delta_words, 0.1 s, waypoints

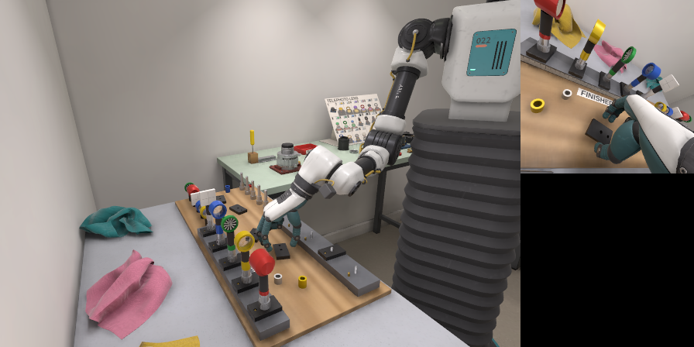R 36 418 648, 0 100 0, -99 0 -13, 46, tips 15 16 124, 24 77 125, 6 77 125, -10 40 66, -21 40 60. Base. Camera 459, -1 34 94, 100 4 0

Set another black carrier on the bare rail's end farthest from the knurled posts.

R left 1 down 14 away 1 tipaway 0 close 10t500505500i500494500m500494500r500500500l500500500 B500500500
